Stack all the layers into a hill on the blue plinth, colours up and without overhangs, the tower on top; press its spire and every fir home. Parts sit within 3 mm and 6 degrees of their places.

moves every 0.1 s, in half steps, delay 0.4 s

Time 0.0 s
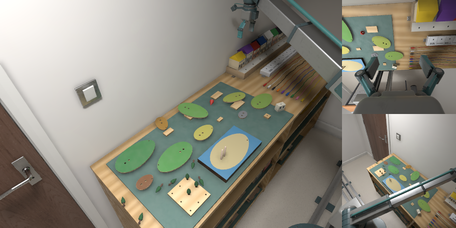C544 R597634541500600500573500568096e605584519

hold
R489492491
R470478474498500501492
R440470447498500504500
R410474421495500506491
R388488402495500506500
R375498391495500506495
R373508388495500506500
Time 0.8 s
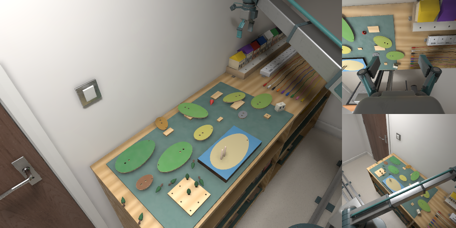C544 R594632539500600500573501568088e604582518

R373512388495500506496
R374518390493500507500
R374522390493500507497
R374526390495500506500
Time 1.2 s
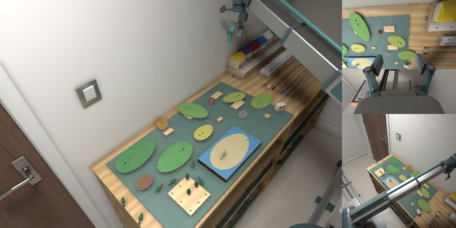C544 R573630520496600497573505568078e586580501

R374530390495500506496
R374534390495500506500
R375538391495500506497
R377542390495500506500
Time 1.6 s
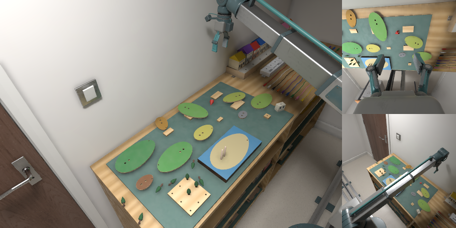C544 R551633502492599493573510568071e569584486

R378544392495500506496
R379548393495500506500
R379552393495500506496
R380558395495500506500
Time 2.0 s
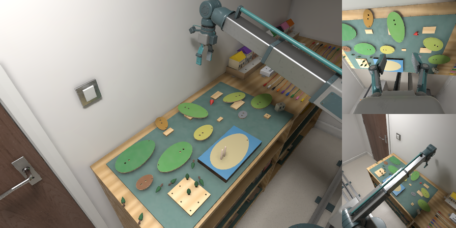C544 R532639485490599491572514567064e556588474

R382562397495500506500
R384568397495500506500
R387574401495500506500
R390582403495500506500
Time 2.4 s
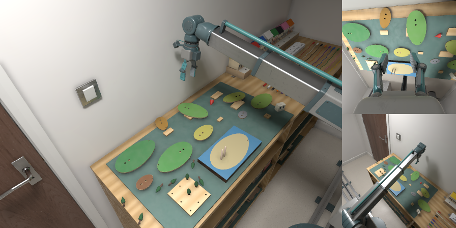C544 R509648465486598488572519567055e535598456

R393588406495500506500
R399598412
R405608417496500505500
R416622426
